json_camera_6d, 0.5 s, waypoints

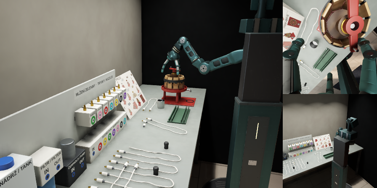R 251 -181 1846, 1 96 29, 98 6 -21, 148, tips 0 -84 153, 76 44 151, -72 42 152. Base. Camera 637, -1 -96 -29
{"arm": {"position": [0.251, -0.181, 1.846], "rotation": [0.217, -0.283, 0.934, 0.976, 0.056, -0.210], "gripper": 0.148, "thumb": [0.000, -0.084, 0.153], "index": [0.076, 0.044, 0.151], "middle": [-0.072, 0.042, 0.152]}, "base": [0.000, 0.000, 0.000]}

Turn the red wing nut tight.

{"arm": {"position": [0.182, -0.187, 1.872], "rotation": [0.216, -0.281, 0.935, 0.976, 0.054, -0.209], "gripper": 0.148, "thumb": [0.000, -0.084, 0.153], "index": [0.071, 0.042, 0.153], "middle": [-0.073, 0.042, 0.152]}, "base": [0.000, 0.000, 0.001]}
